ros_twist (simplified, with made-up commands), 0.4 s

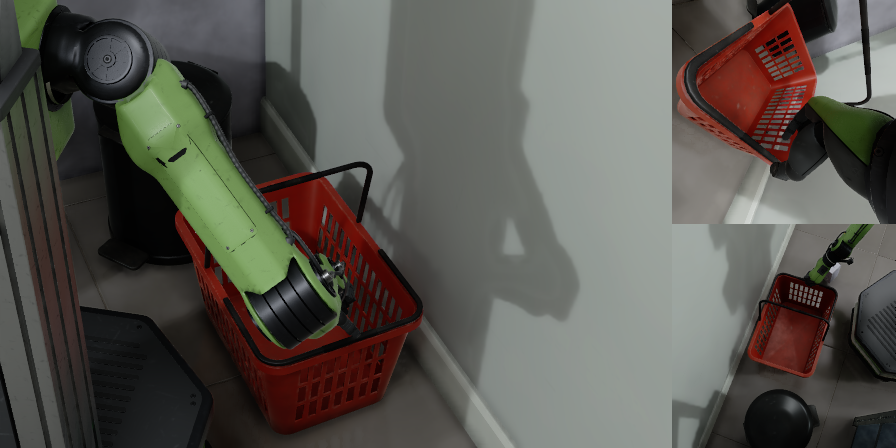R 264 -433 292, 15 -50 -85, 88 46 -11, 25, tips 15 19 124, 15 74 125, 6 43 74, -10 40 66. Camera -992 -575 1603, 75 10 -66, 16 -99 4

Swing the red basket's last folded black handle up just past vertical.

twist: {linear: {x: -0.007, y: -0.004, z: -0.017}, angular: {x: 0.00, y: -0.01, z: -0.01}}
gripper: {position: 0.025}
thumb: {thumb_x: 0.000, thumb_y: 0.000, thumb_z: 0.000}
index: {index_x: 0.000, index_y: 0.000, index_z: 0.000}
middle: {middle_x: 0.000, middle_y: 0.000, middle_z: 0.000}
ring: {ring_x: 0.000, ring_y: 0.000, ring_z: 0.000}
